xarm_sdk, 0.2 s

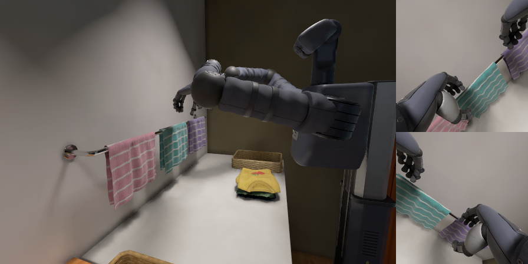R 549 -207 428, 20 -3 -98, 98 -5 20, 47, tips 15 16 124, 21 78 126, 4 78 125, -13 79 121, -28 80 109. L 579 -14 426, 21 -3 -98, -95 25 -21, 46, tips 14 -16 124, 21 -77 126, 4 -77 126, -13 -78 121, -28 -80 109. Base. Camera 230 835 492, 32 -93 -18, -95 -32 -3
right.set_servo_cartesian([549.1, -206.6, 427.5, 168.2, 1.1, 87.0])
right.set_gripper_position(418)
right.move_thumb(15.2, 15.6, 124.2)
right.move_index(20.9, 77.9, 125.6)
right.move_middle(3.9, 77.7, 125.3)
right.move_ring(-12.7, 78.5, 121.4)
right.move_little(-27.6, 80.1, 109.2)
left.set_servo_cartesian([578.8, -13.6, 426.0, -168.1, 1.3, -104.3])
left.set_gripper_position(407)
left.move_thumb(14.5, -16.4, 124.4)
left.move_index(21.1, -77.2, 125.7)
left.move_middle(4.2, -77.3, 125.8)
left.move_ring(-12.7, -77.9, 121.3)
left.move_little(-27.9, -79.6, 109.4)
base.move(0.0, 0.0, 0.0)

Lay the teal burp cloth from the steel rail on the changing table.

right.set_servo_cartesian([548.3, -207.7, 427.3, 168.1, 1.0, 87.0])
right.set_gripper_position(421)
right.move_thumb(15.3, 15.5, 124.2)
right.move_middle(3.9, 78.1, 125.3)
right.move_ring(-12.7, 78.4, 121.4)
right.move_little(-27.5, 80.0, 109.2)
left.set_servo_cartesian([578.6, -14.3, 426.1, -168.1, 1.4, -104.3])
left.move_thumb(14.7, -16.8, 124.4)
left.move_index(21.1, -77.4, 125.7)
left.move_middle(4.2, -77.4, 125.7)
left.move_ring(-12.7, -77.4, 121.3)
left.move_little(-27.8, -79.7, 109.4)
base.move(0.0, 0.0, 3.9)
